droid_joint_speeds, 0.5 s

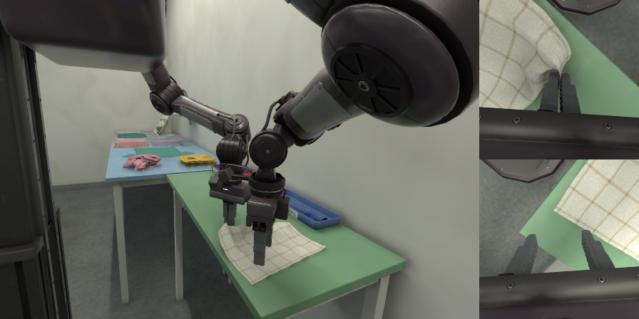R joints 39 36 -80 104 -74 -44 10, 312 -102 86, 1 1 -100, 68 73 2, 57. L joints 29 34 -71 93 -68 -48 -14, 329 114 41, 0 0 -100, -58 82 0, 3. Torso joints 871. Base. Camera 70 -486 365, 42 88 -21, 91 -42 3

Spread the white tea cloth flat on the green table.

[0.08, -0.22, -0.21, -0.23, 0.13, 0.03, -0.59, 0.48, 0.00, 0.00, 0.00, 0.00, 0.00, 0.00, 0.00, 0.96, 0.001, 0.000, 0.000, 0.000]
